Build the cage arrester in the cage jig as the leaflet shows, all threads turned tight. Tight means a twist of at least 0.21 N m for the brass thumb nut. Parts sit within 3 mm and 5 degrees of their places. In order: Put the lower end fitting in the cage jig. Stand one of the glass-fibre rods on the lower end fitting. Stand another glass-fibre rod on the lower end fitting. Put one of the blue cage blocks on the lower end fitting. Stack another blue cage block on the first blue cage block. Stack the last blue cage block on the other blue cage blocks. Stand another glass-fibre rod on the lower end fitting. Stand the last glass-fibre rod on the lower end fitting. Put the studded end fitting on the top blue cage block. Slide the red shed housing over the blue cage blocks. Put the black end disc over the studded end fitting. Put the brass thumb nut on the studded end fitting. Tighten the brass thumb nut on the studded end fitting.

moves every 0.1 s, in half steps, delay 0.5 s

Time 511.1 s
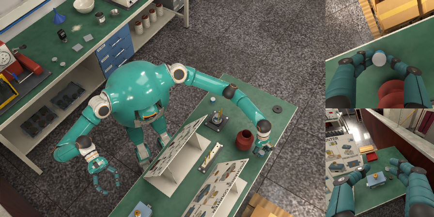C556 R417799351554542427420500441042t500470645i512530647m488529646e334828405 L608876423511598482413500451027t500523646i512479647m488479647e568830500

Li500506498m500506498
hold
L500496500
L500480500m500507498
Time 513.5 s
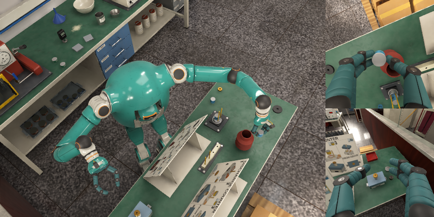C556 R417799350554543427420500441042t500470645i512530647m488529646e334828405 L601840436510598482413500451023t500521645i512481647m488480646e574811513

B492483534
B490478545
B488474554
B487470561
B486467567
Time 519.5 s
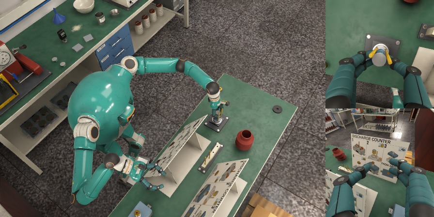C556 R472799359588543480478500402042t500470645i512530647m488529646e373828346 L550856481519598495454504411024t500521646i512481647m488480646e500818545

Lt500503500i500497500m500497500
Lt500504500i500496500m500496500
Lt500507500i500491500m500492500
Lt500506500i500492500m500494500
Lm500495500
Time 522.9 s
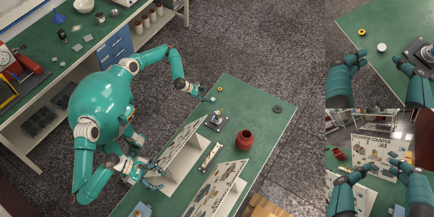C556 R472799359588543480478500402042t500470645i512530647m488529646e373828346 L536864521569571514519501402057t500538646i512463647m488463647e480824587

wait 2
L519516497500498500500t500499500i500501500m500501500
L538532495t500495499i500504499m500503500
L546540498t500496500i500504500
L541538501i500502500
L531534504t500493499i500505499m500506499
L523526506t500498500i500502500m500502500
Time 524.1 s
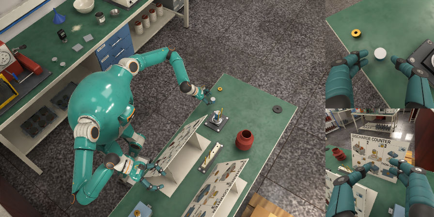C556 R472799359588543480478500402042t500470645i512530647m488529646e373828346 L545873521569571515520501402051t500534646i512467647m488466647e480829584

Lt500495500m500505500
hold
Lt500495500i500505500m500505500
Lt500495500i500505500m500505500
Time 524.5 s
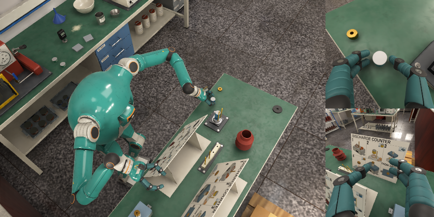C556 R472799359588542480478500402042t500470645i512530647m488529646e373828346 L548876522569571514520500402045t500531646i512469647m488469647e480831583

Lt500495500i500505500m500505500
Lt500495500i500505500m500505500
Lt500500499i500505500m500505500
Lt500501500i500505500m500501500
Lt500496499i500502499m500502499
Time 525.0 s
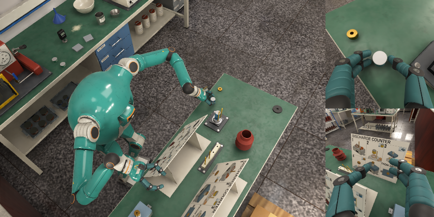C556 R472799359588542480478500402042t500470645i512530647m488529646e373828346 L548876522569571514520500402035t500526646i512474647m488474647e480831583

Lt500490497i500504498m500505498
Lt500486496i500506498m500508498
Lt500489497i500506498m500507498
hold
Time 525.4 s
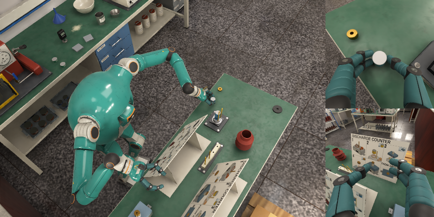C556 R472799359588543480478500402042t500470645i512530647m488529646e373828346 L548876522569571514520500402028t500523646i512479647m488478647e480831583

Li500507498
hold
hold
L500478500
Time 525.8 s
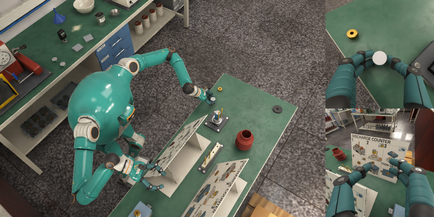C556 R472799359588543480478500402042t500470645i512530647m488529646e373828346 L548876522569571514520500402026t500522645i512479646m488479647e480831583

L497454495500504500500
L492438477500514500500
L488438461500522500500t500490497m500508498
L484444449500530500500t500489496i500508497m500509497
L481452444501534502500
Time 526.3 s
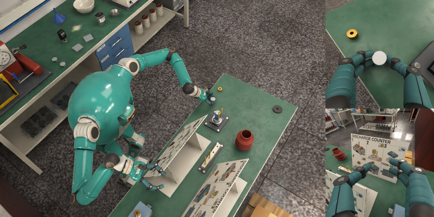C556 R472799359588543480478500402042t500470645i512530647m488529646e373828346 L548876522569571514520500402026t500522645i512479647m488479647e480831583

L480456442501534502500
L482456441501536502500
L482456441501536502500
L483458443500534500500
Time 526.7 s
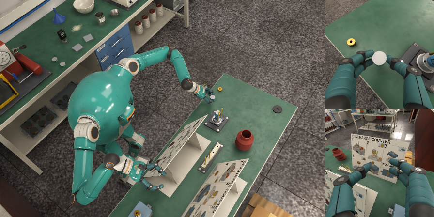C556 R472799359588542480478500402042t500470645i512530647m488529646e373828346 L546863515570571506508501400025t500521645i512479647m488478647e482825584

L487464446500532500500
L493472449500528500500
L505482454500522500500
L516492457500518500500
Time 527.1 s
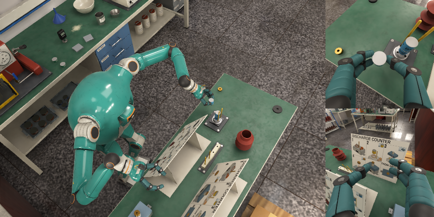C556 R472799359588543480478500402042t500470645i512530647m488529646e373828346 L542855504569572491485502401025t500521645i512480646m488479646e484821582

L520502469498512501500
L520508482
L514506492
hold
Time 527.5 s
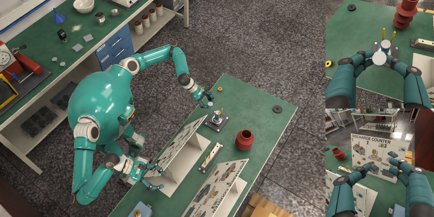C556 R472799359588543480478500402042t500470645i512530647m488529646e373828346 L539847491564572474460503409025t500521645i512480646m488479646e487818579

hold
hold
hold
hold
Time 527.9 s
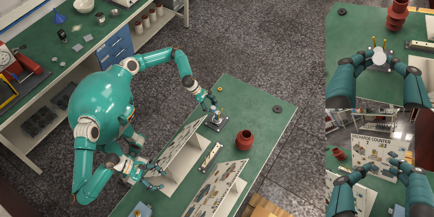C556 R472799359588543480478500402042t500470645i512530647m488529646e373828346 L543847485562572469453502412025t500521645i512480646m488479646e489820575

hold
L510500497503500501500
L520500491504500503500
L526500489504500503500
L524500489504500503500
L519504492
L515508494501500502500
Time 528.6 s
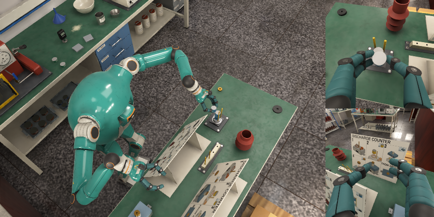C556 R472799359588542480478500402042t500470645i512530647m488529646e373828346 L544847485562572469453502412025t500521645i512480646m488479646e489820575

L510508497
L504506498
L500504500
L498502501
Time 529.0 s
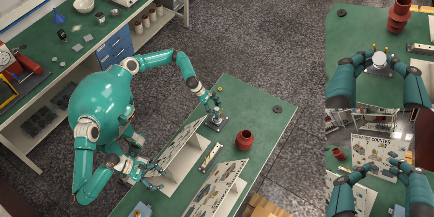C556 R472799359588543480478500402042t500470645i512530647m488529646e373828346 L549847483561574471453503412025t500521645i512480646m488479646e492820570

hold
hold
Lt500492498i500506499m500507498
Lt500497499i500502499m500502499
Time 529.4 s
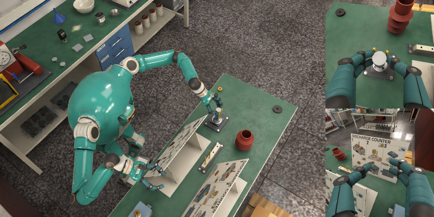C556 R472799359588543480478500402042t500470645i512530647m488529646e373828346 L551849482560575471453503412025t500521645i512480646m488479646e492821569

Lt500501500i500499500m500499500
Lt500502500i500498500m500498500
Lt500503500i500497500m500497500
Lt500504500i500496500m500496500
Lt500507500i500493500m500494500
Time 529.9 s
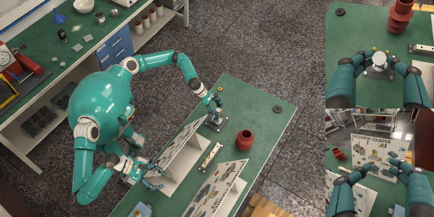C556 R472799359588543480478500402042t500470645i512530647m488529646e373828346 L551849482560575471453503412025t500521645i512479646m488479647e492821569

hold
Li500496500
hold
hold
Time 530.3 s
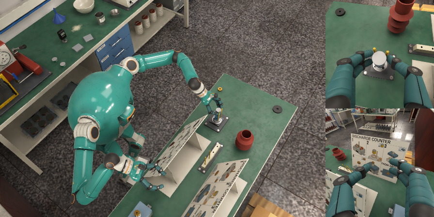C556 R472799359588543480478500402042t500470645i512530647m488529646e373828346 L551849482560575471453503412031t500524646i512477646m488476647e492821569

hold
L486482508
L471462513
L467446515
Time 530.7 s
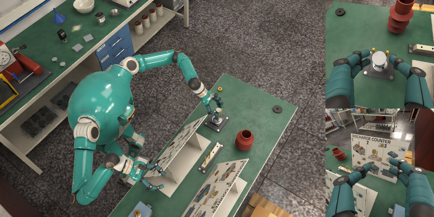C556 R472799359588543480478500402042t500470645i512530647m488529646e373828346 L551849482560575471453503412042t500530646i512471647m488471647e492821569

L469442514
L481444508
L495448503
L502460499
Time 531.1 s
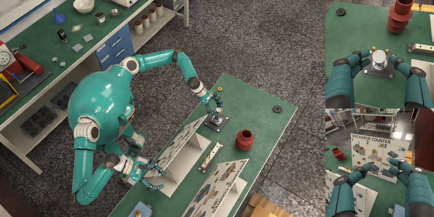C556 R472799359588543480478500402042t500470645i512530647m488529646e373828346 L550848483560575471453503412043t500531646i512471647m488471647e492820570

L502470499
L500484500
hold
hold
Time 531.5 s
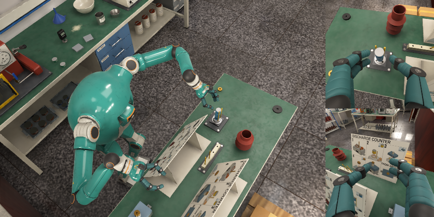C556 R472799359588542480478500402042t500470645i512530647m488529646e373828346 L543835486560574471453504412043t500531646i512471647m488470647e491814573

hold
B500501499
B500503497
B500505494
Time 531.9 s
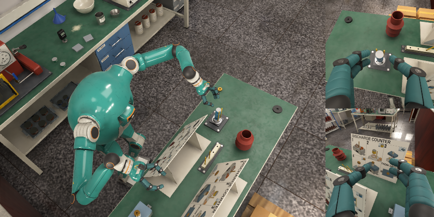C556 R472799359588543480478500402042t500470645i512530647m488529646e373828346 L543829486560575471453504412043t500531646i512471647m488470647e492811572

B500508490
B499511486
B499515483
B499517481
B499520478
B499522474
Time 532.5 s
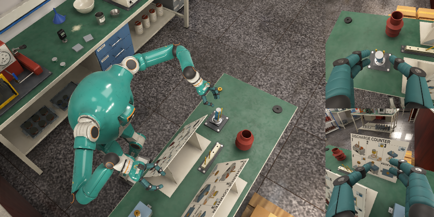C556 R471799359588542479477500403042t500470645i512530647m488529646e373828347 L544829485560575471452504412043t500531646i512471647m488470647e494811572

B499524471
B499526469
B499528467
B499531464
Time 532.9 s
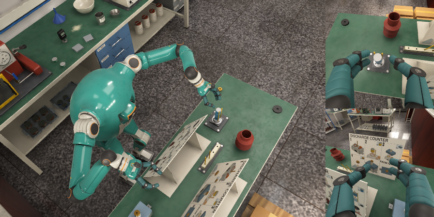C556 R467799360587542476473500404042t500470645i512530647m488529646e368828354 L545829483559575468449504414043t500531646i512471647m488470647e500811572

B499533462
B499534460
B499535458
B499536457
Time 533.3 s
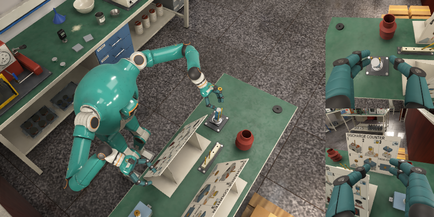C556 R460799363585542469465500406042t500470645i512530647m488529646e360828365 L548829479556575464442504419043t500531646i512471647m488470647e510811571

B499538456
B499538455
B499539454
B499539454
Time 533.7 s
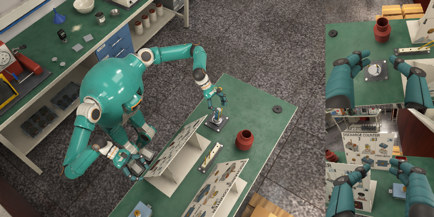C556 R450799369580542458454500411042t500470645i512530647m488529646e351829382 L551829473551575457432504427043t500531646i512471647m488470647e524811569

B499539454
B499540454
B499540454
B499539454
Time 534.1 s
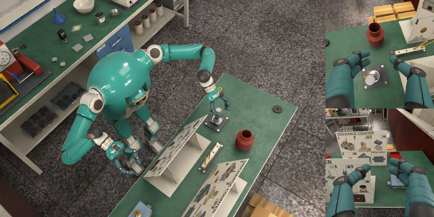C556 R439799376574542448442500418042t500470645i512530647m488529646e344829402 L554829466544575450423504436043t500531646i512471647m488470647e540811565

B499538455
B499537456
B499536458
B499536458
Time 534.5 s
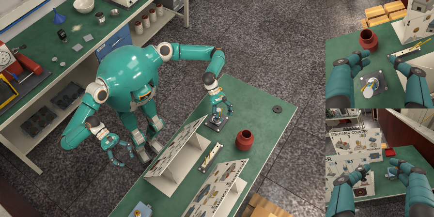C556 R430799385566542438431500427042t500470645i512530647m488529646e339829424 L556829458537575445415504448043t500531646i512471647m488470647e556811558

B499534460
B499532462
B499530465
B499528467
